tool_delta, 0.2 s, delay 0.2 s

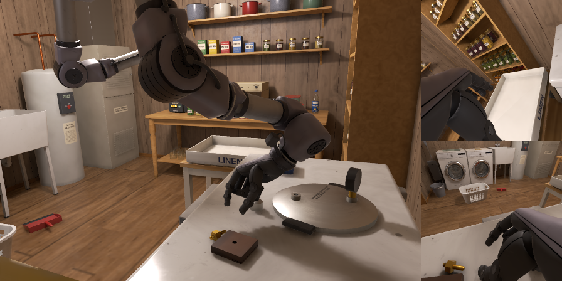R 50 309 628, -44 83 -35, -53 8 84, 19, tips 15 22 124, 23 70 126, 5 43 74, -11 40 66, -27 38 60. L -110 105 1294, 17 98 14, -90 21 -39, 96, tips 15 12 123, 26 -105 124, 5 -106 125, -16 -106 122, -40 -102 103. Base. Camera 1210, -1 24 97, 100 3 0

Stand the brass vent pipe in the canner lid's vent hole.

R527484524498511505496t500503500i500495499m500501500r500500501l500500499 L500500500500500500500 B500500500
